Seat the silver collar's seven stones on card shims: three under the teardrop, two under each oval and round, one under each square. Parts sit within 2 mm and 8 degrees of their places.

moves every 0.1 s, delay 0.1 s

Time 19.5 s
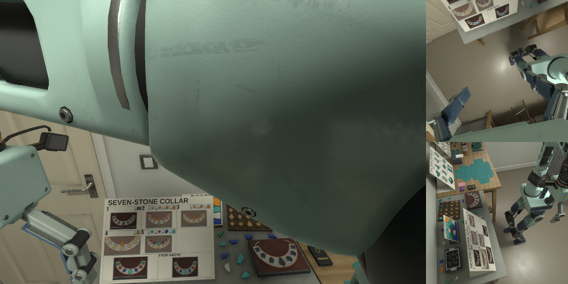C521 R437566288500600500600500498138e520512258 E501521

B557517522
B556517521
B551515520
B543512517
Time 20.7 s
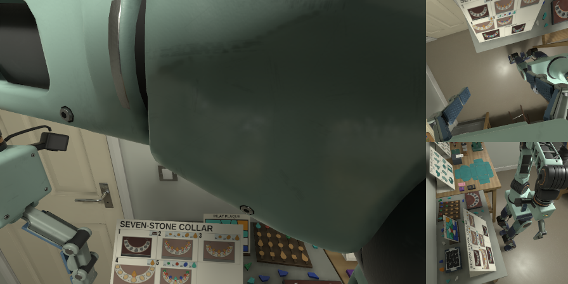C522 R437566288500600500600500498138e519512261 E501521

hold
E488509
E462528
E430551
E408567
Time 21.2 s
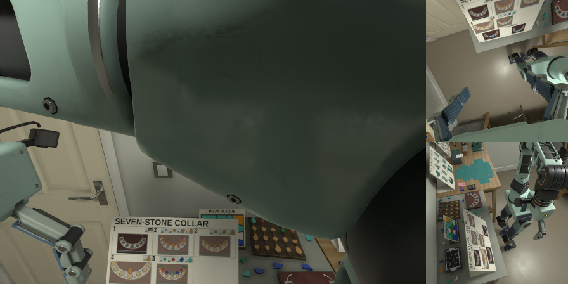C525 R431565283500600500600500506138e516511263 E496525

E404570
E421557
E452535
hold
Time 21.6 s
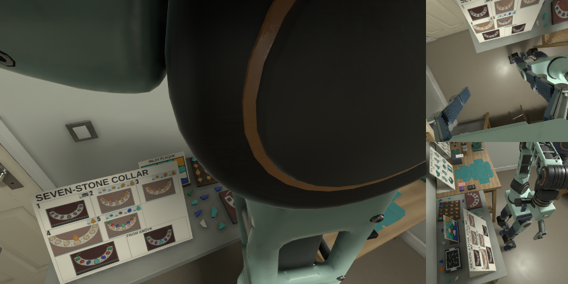C542 R414558255500600500589500545138e500504270 E473542

hold
hold
hold
hold
hold
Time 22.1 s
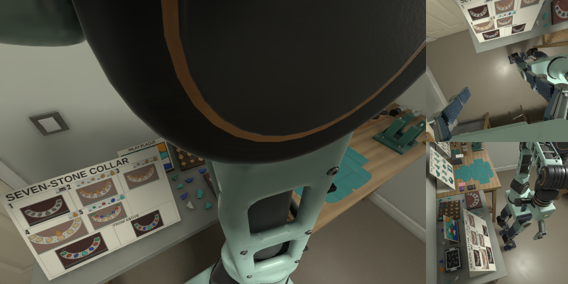C543 R414557253500600500588500548138e499504270 E471543

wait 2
Re499500504
hold
Re498501508
hold
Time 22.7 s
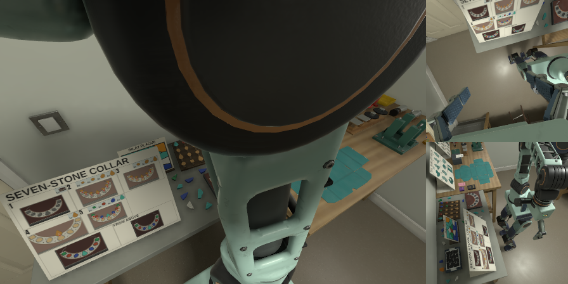C543 R414557253500600500588500548138e498504272 E471543

Re497501511
Re496501514
Re495502515
R500501500e494503517
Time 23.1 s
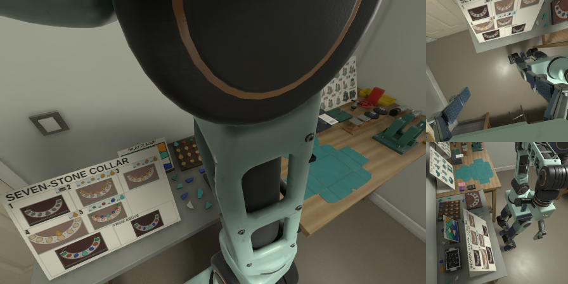C543 R414557253500600500588500548138e497504277 E471543

R500501501500500500460e494503518
R504501507500500500460e503501509
R508503514500500500460e513498499
R511505520500501500460e516498504
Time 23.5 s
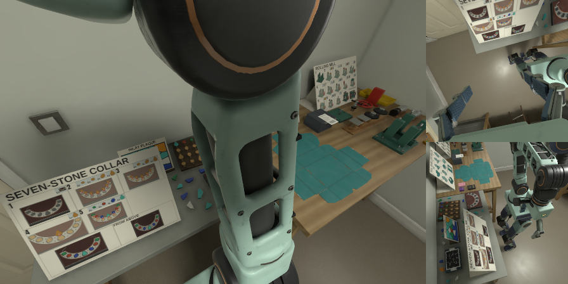C543 R415558256500600500588500548117e499505281 E471543

R513505523500501499460e513501517
R514506527500500499460e513504527
R519508535500500500460e519505532
R524510543500501500460e525508537
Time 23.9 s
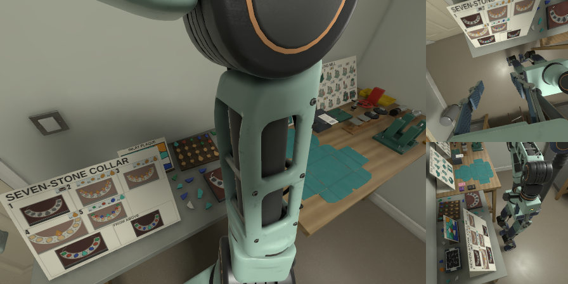C543 R423561271499600500588501547052e506506292 E471543

R527511547500501499470
R526513547500501499500
R525514545501501499500
R525514545501501499500
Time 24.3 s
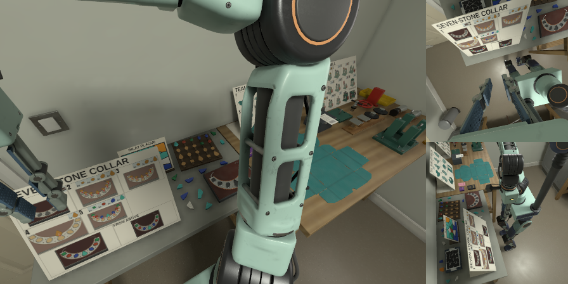C543 R435567291499600500589501545030e518512309 E471543

R525515545
R525517546500501499500
R524518544
R523520544501501499500
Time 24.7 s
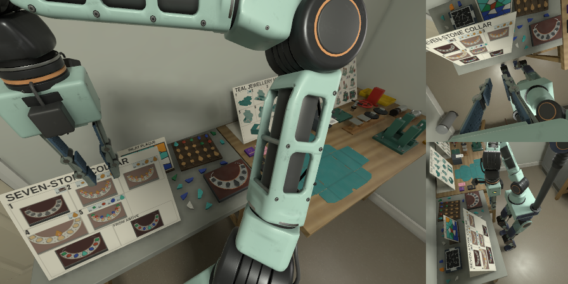C543 R446575311500600499590501544030e531520319 E471543

R523520544e524519516
R523522544501502500500e524521515
R522523543e522520512
R522524542e520519510
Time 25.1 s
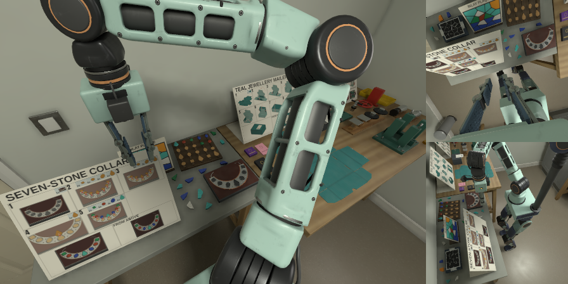C543 R455584328499600499590501543030e542530325 E471543

R520525542501501499500e518518509
R519528542e516518509
R519530541501501500500e515519509
R518530540e513519509
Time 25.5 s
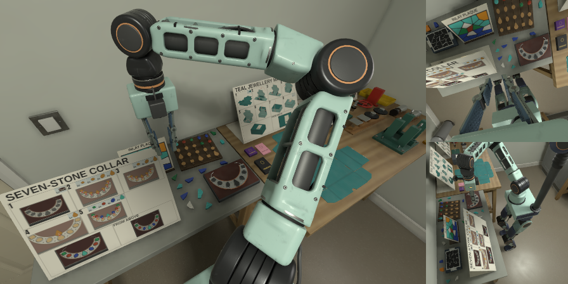C543 R465598349500600499591500542030e549538330 E471543

R517532540500501500500e511520510
R514533539e508520510
R513535538501501500500e506520511
R511537537e504520511
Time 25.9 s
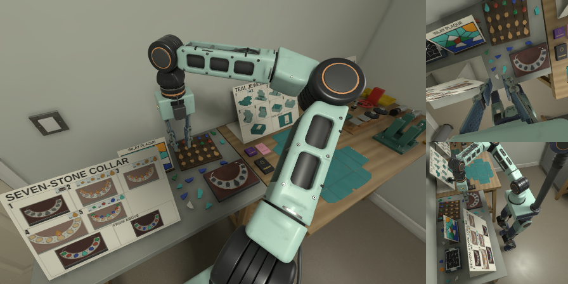C543 R471614366500600499591501540030e553548335 E471543

R509539536501502500500e502521512
R508539534e500522513
R506542534e498523514
R503543533502501500500e496524514
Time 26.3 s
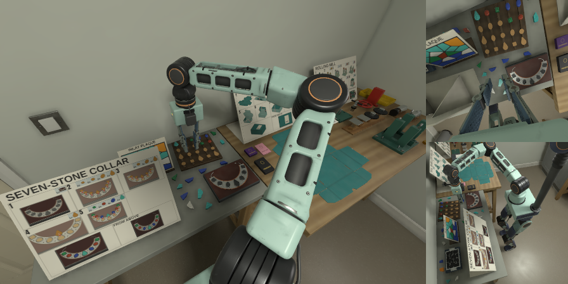C543 R474630379500600499592501539030e553558341 E471543

R501545532e493525514
R499544529501501500500e492524513
R498541526e491525513
R496536522
